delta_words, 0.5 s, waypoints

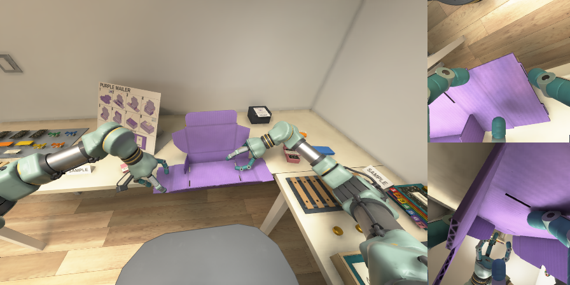R 85 467 437, -82 57 -6, 7 0 -100, 73, tips 0 -44 147, 38 22 147, -38 22 146. L -212 475 325, 25 96 8, -96 26 -11, 74, tips 0 45 146, 39 -23 147, -39 -23 147. Base. Head -7 40. Camera 513, 0 65 76, 100 0 0

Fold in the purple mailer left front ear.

R right 1 down 10 near 1 tipaway 0 open 21t500506499i538506495m499501500 L right 35 down 3 near 17 tipaway 2 close 1t500499501i500500500m500500500 B500500500
